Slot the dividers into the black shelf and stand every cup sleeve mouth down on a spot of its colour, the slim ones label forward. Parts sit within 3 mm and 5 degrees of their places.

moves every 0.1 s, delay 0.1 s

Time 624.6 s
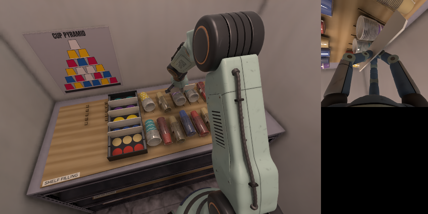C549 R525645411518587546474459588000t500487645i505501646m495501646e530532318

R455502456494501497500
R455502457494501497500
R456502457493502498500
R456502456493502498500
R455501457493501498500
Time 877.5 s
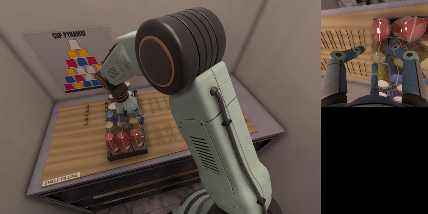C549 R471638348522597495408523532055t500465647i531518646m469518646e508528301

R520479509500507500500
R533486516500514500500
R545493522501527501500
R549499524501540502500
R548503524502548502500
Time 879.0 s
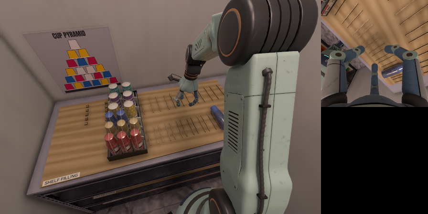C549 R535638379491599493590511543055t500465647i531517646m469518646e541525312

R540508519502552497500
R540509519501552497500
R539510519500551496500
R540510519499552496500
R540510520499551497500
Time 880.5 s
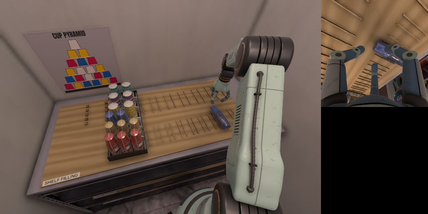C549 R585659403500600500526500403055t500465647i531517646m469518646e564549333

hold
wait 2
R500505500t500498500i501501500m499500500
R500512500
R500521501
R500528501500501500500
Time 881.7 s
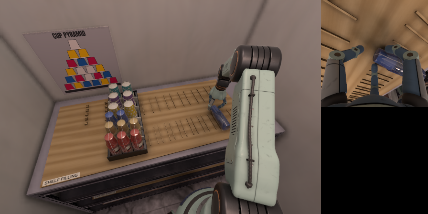C549 R585674403500600499525499403057t500463647i532518646m469518646e565558338

hold
hold
R501500500t500506500i495498500m505497500
R501501501t500504500i498499500m502499500
Rt500505499i494497499m505497499
Rt500504500i497498500m503498500
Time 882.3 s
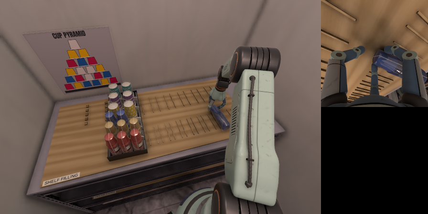C549 R585675404500600499525500403050t500468647i529517646m471517646e565559338

Rt500505500i496498500m504498500
Ri501501500m499501500
Ri499500500m501500500
Rt500502499i495498499m505498499
Rt500503498i493496498m507496498
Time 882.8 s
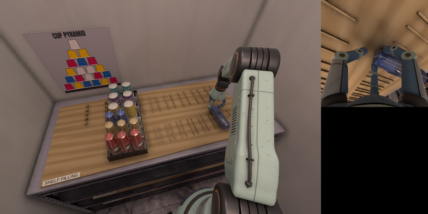C549 R585675404500600499525500403044t500473646i528516646m473516646e565559338

Rt500504499i493496498m507496498
R500496499i493497498m507497498
R500491498
R501481494
R503472490499500500500
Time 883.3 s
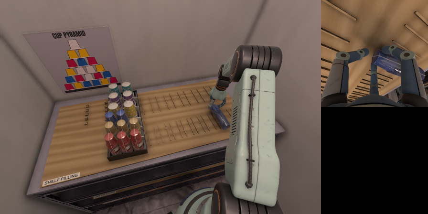C549 R585672403500600499525500403039t500477645i527513646m474513646e565557338

R505463483494500499500
R507459475488500497500
R509461468481500495500
R510467462475500493500
R511476457472500492500
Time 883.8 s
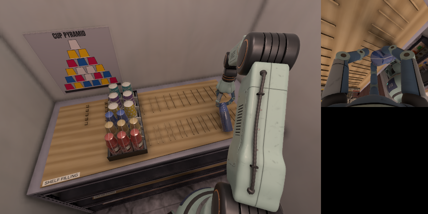C549 R589652389505598479525478406039t500477645i527513646m474513646e564546331

R513483453473500493500
R513491453477500494500
R512494455483500495500
R509486464490500497500
R506474477
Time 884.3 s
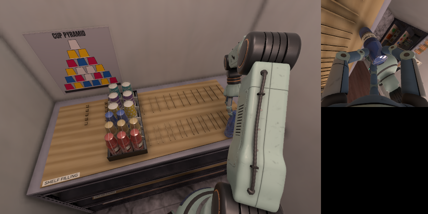C549 R596643362515581443520441422038t500477645i527513646m474513646e563544329

R503462488
R501457496
R500466500
R500479501
R501490500
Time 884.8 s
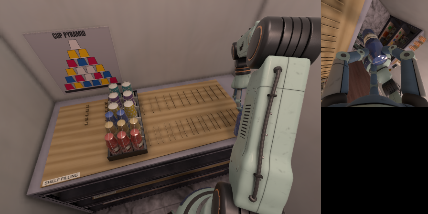C549 R596626360515580443520441422038t500477645i527513646m474513646e562536322

R501497500
R500500500
hold
hold
hold
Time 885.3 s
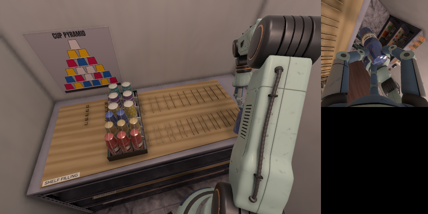C549 R596624360515580442520440423038t500477645i527513646m474513646e562535322

hold
hold
hold
hold
hold
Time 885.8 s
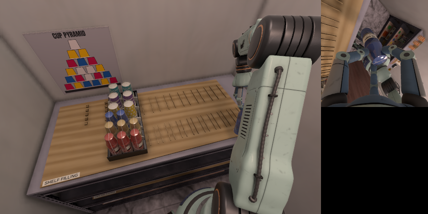C549 R596624360515580442520440423038t500477645i527513646m474513646e562535322

hold
hold
hold
hold
hold
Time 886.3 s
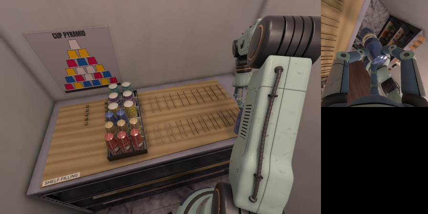C549 R596624360515580442520440423038t500477645i527513646m474513646e562535322

hold
hold
hold
hold
hold
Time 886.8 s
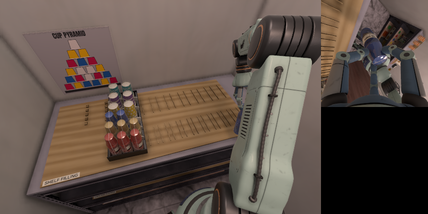C549 R596624360515580442520440423038t500477645i527513646m474513646e562535322

hold
hold
hold
hold
hold
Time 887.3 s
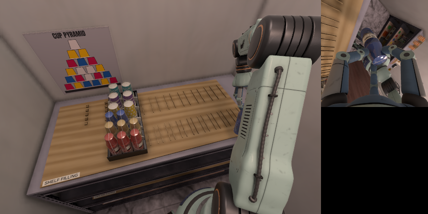C549 R596624360515580442520440423038t500477645i527513646m474513646e562535322

hold
hold
hold
hold
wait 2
R493499501
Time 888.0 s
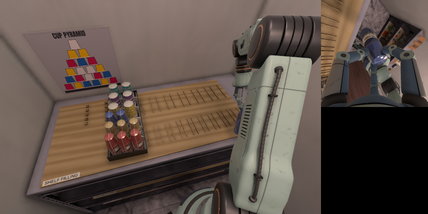C549 R596624360515580442520440423038t500477645i527513646m474513646e562535322

R485499503500498500500
R471499505501492500500
R458498505501486500500
R446496502501475501500
R439496497502464502500
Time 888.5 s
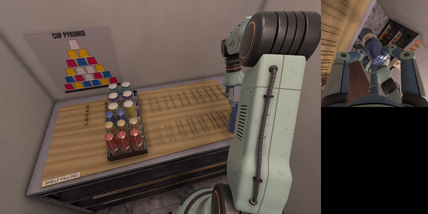C549 R585624361522581445529441425038t500477645i527513646m474513646e554532320

R442496490503457502500
R447496485502452503500
R453496483502449503500
R461496482501449504500
R467496482500449504500
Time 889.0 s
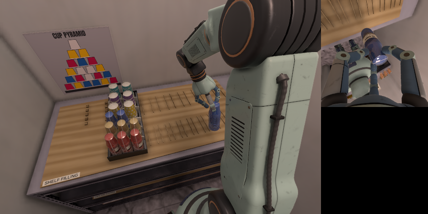C549 R554621356553584487581446478038t500477645i527513646m474513646e535515293

R472496484499451504500
R477496486499450504500
R481497489498450504500
R484497493497449504500
R486497498497451503500
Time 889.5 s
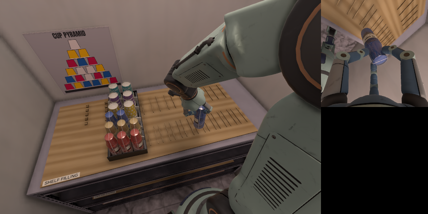C549 R539620350536588532566452558038t500477645i527513646m474513646e542508266

R489497501497458502500
R491498504497465501500
R492499505498469501500
R492498506498470501500
R491498508498470500500
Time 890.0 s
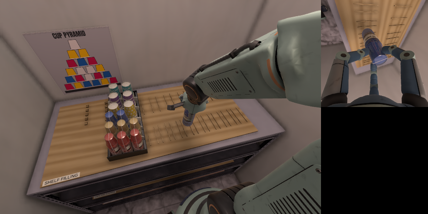C549 R533619351507590543517457588038t500477645i527513646m474513646e544507258

R491499509498470500500
R489499510498468500500
R486497512498465499500
R483498515498461499500
R479498518498457499500
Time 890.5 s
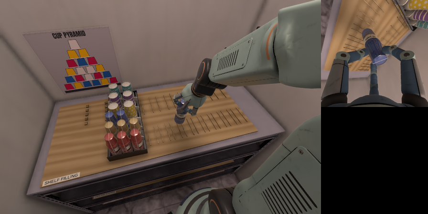C549 R527618356483592536464460584038t500477645i527513646m474513646e543508264

R474497521498451498500
R471497522498449497500
R467498521499449497500
R462498519500448497500
R460498517500448497500
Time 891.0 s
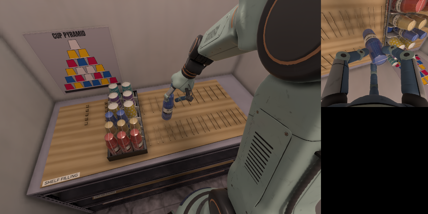C549 R512616366466594507410466525038t500477645i527513646m474513646e540512287

R457498515501449497500
R453499512501450497500
R449499505502453498500
R445500498502459499500
R448503493502469499500
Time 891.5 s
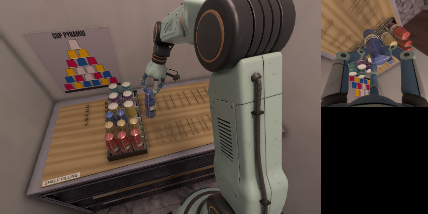C549 R487616372479596480426471439038t500477645i527513646m474513646e528524307

R459508492501483500500
R474511494501493501500
R489514497
R498513499
R500509500500500500500
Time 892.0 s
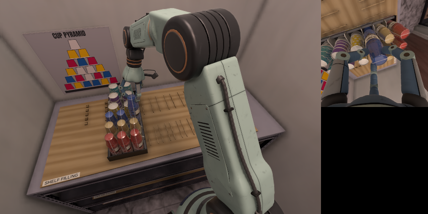C549 R469620369487596477449473418038t500477645i527513646m474513646e517531312

hold
hold
R500500500
hold
hold
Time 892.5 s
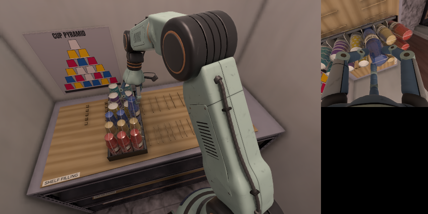C549 R468623369487596477450473418038t500477645i527513646m474513646e516532312

hold
hold
hold
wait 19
R499503499
R498507498
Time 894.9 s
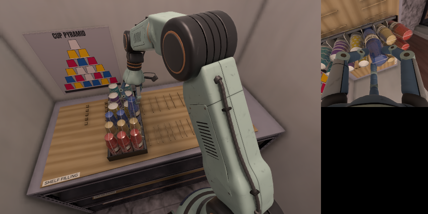C549 R468623369487596477449473418038t500477645i527513646m474513646e516532312

R497510497
R497513497500501501500
R497515498
R497516499
R497517499499500500500
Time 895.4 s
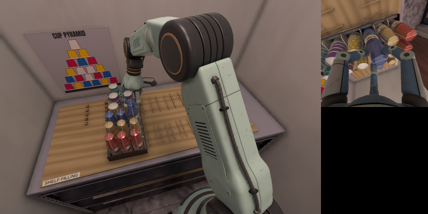C549 R467629368486596477449473418038t500477645i527513646m474513646e515533313

R498517500
R499515500
R500513500
R501512500
R501510500
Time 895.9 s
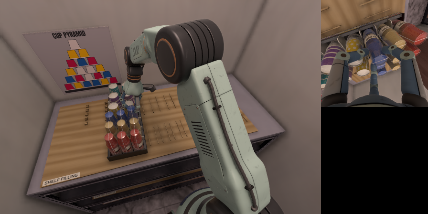C549 R466638367486596476449472419038t500477645i527513646m474513646e513536316

R500507501
R500505501
R500503500
hold
R500500500
